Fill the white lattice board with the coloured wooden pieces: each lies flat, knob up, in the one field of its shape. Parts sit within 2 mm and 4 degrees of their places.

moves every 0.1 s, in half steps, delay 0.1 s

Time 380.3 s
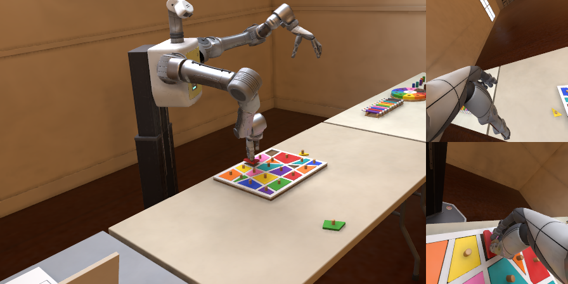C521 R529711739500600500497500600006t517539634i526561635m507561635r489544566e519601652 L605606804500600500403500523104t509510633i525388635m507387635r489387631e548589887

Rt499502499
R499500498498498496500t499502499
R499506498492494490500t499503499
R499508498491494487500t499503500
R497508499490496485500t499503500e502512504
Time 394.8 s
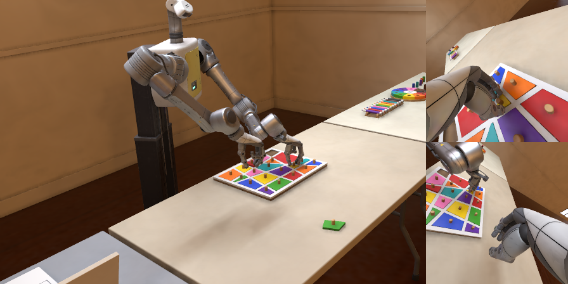C521 R523678644500600500593500536023t515531634i526570635m507570635r489543571e435571620 L577712726500600500410500456024t515469635i526429636m506430636r489456571e526670800

L445452516500526500500e505510538
L420464521500542500500e501516559
R499496503499502498500 L403478526500550500500e495522569
L395490526501554502500e492520568
R496500502500500500500 L395498526501554502500e493516566
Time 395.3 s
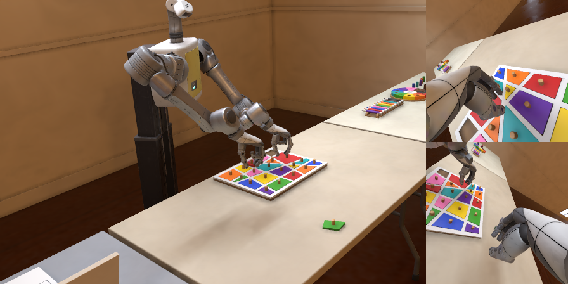C521 R523677645500600500593500536023t515531634i526570635m507570635r489543571e434571620 L558703731501600499401501488024t515469635i526429636m506430636r489456571e525674816

L395502526501554502500e494512563
L402506524501550502500e493508558
L416510521501544502500e496504548
L435514515501534502500e497502536
L454516512499522503500e497502524
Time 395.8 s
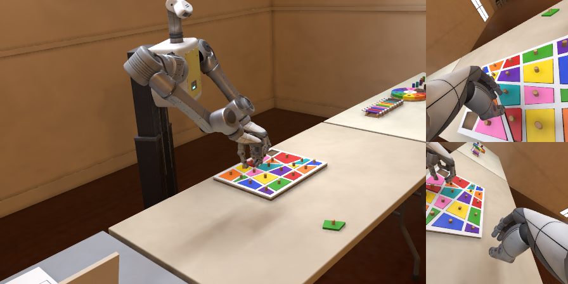C521 R523678645500600500593500536023t515531634i526570635m507570635r489543571e434571620 L534704737501600500405501532024t515469635i526429636m506430636r489456571e524677830

L473512508499514503500e498500517
hold
L496500502
R499498503
hold
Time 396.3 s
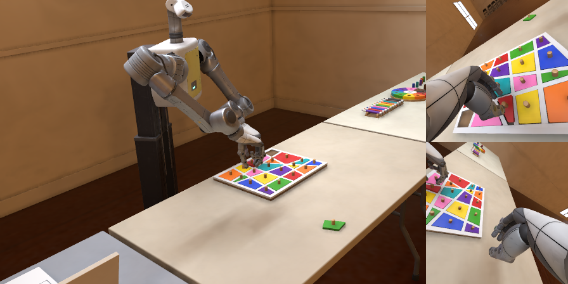C521 R523678644500600500593500536023t515531634i526570635m507570635r489543571e435571620 L529706738500600500408500540024t515469635i526429636m506430636r489456571e524677832

L499504503t501495500i500505500m500504500
L499514503t501493500i500507500m500506500
L498524501i500507500m500506500
L498528501t501494500i500507500m500506500
L499526503t501495500i500507500m500506500
L499518503t501494499i500508499m500506499
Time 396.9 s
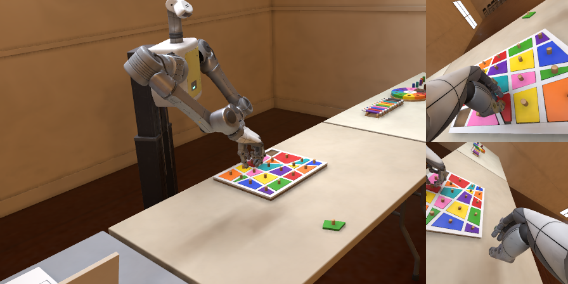C521 R523678645500600500593500536023t515531634i526570635m507570635r489543571e435571620 L529712738500600500408500540007t517461635i526439636m506438636r489456571e522678834

L499512503t500496499i499503499m500501499
Lt501495498r500500498
Lm500501499r500500497
Lr500500497
Lt500496499r500500498
